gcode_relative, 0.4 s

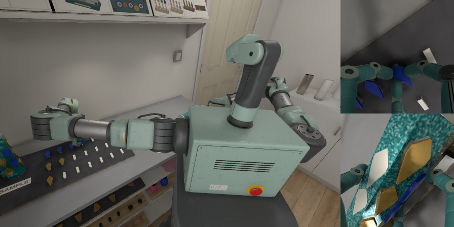R 577 22 58, 50 41 -76, -58 -48 -65, 89, tips 0 -59 147, 39 28 147, -41 28 146. L 307 692 19, 0 0 -100, 58 -82 0, 19, tips 0 21 133, 13 -8 132, -13 -8 132. Base. Camera -335 196 659, 84 0 -54, 3 -100 5

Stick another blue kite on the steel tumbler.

T1 G91 G1 X0.1 Y0.6 Z-1.6 A0.0 B0.0 C0.0 S103.2
T1 M100 (thumb) 0.0 -22.1 2.0
T1 M100 (index) 21.7 14.2 3.1
T1 M100 (middle) -20.4 12.1 2.3
T2 G91 G1 X4.3 Y-10.1 Z23.5 A-0.1 B0.1 C-2.0 S3.9
